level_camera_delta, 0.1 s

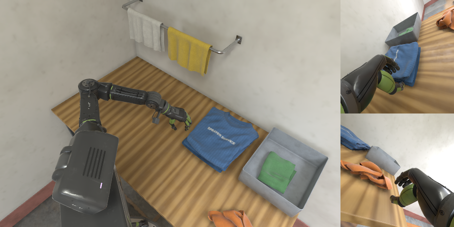R 263 1042 133, 43 81 40, 59 -59 55, 38, tips 15 21 125, 21 73 126, 4 74 125, -12 74 121, -28 77 109. L 51 948 704, 14 99 -2, -99 14 8, 39, tips 15 -20 124, 21 -74 125, 4 -74 125, -12 -74 122, -28 -76 109. Base. Camera 1924, 0 76 65, 100 0 0

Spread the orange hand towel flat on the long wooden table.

R509513507504502495499t500500500i500500499m500500500l500498500 L500500500500500500501t500500500i500500500m500500500r500501500l500500500 B500500500
